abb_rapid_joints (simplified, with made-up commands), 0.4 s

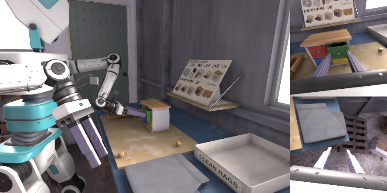R joints 104 80 -100 129 -112 80 49, 451 -363 183, 45 -14 -88, 0 -99 15, 55. L joints 101 13 -139 119 28 -101 -33, 531 192 124, 86 37 -34, 39 -92 0, 58. Torso joints 365. Base. Camera 601 -770 448, -5 97 -22, 100 5 0
T_ROB_R: MoveAbsJ [103.6,79.5,-100.0,129.2,-111.9,80.1,49.4], v10, fine, tool0;
T_ROB_R: g_MoveTo 54.5;
T_ROB_L: MoveAbsJ [100.5,13.2,-139.2,119.0,27.8,-101.0,-32.5], v10, fine, tool0;
T_ROB_L: g_MoveTo 57.6;
Set_torso [364.7];
Set_base [0.0,0.0,0.0];

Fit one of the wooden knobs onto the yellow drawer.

T_ROB_L: MoveAbsJ [100.8,13.7,-139.4,118.2,27.4,-99.8,-33.1], v20, fine, tool0;
T_ROB_L: g_MoveTo 54.5;
